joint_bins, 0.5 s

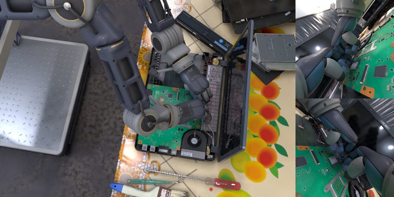R joints -11 80 -40 82 -39 -64 50, 870 -181 27, 37 17 -91, 83 38 41, 0, tips 17 37 68, 14 40 105, 5 37 62, -8 34 56. L joints 12 93 52 67 -62 -21 -13, 874 -159 29, 42 -44 -80, -54 58 -60, 0, tips 18 -37 67, 14 -41 105, 5 -37 62, -9 -34 56. Torso joints 550. Camera 790 -483 936, -8 33 -94, 99 16 -2

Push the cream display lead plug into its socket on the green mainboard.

129 127 127 129 127 127 128 0 128 128 128 128 128 129 128 128 128 128 128 128 128 128 128 128 128 128 128 0 128 128 128 129 130 127 128 128 128 128 128 128 128
